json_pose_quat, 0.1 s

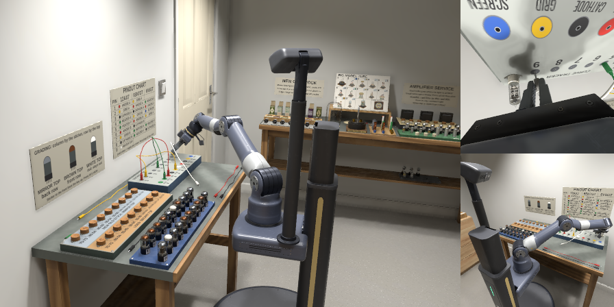R 638 -449 84, 63 21 -75, -31 95 1, 10. Base. Camera -168 1675 767, 21 -93 -29, -97 -23 3
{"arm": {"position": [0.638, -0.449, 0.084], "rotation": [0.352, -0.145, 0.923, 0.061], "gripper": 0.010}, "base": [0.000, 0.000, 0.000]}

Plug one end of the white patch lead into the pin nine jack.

{"arm": {"position": [0.638, -0.448, 0.079], "rotation": [0.354, -0.146, 0.922, 0.059], "gripper": 0.000}}
